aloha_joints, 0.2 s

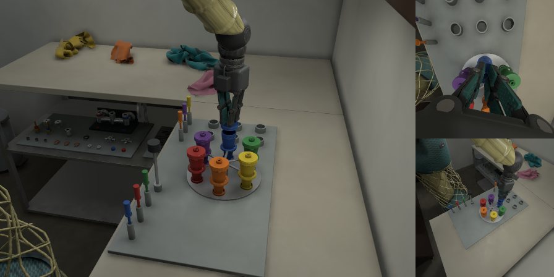R joints 128 25 24 92 -46 -51 -2, 814 -260 156, -1 -1 -100, 53 -85 0, 11. Torso joints 654. Camera 393 -1030 627, 36 77 -53, 91 -42 0
[2.239, 0.435, 0.416, 1.609, -0.805, -0.895, -0.042, 0.10, 0.654]

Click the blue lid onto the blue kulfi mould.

[2.236, 0.435, 0.412, 1.614, -0.810, -0.882, -0.038, 0.00, 0.654]
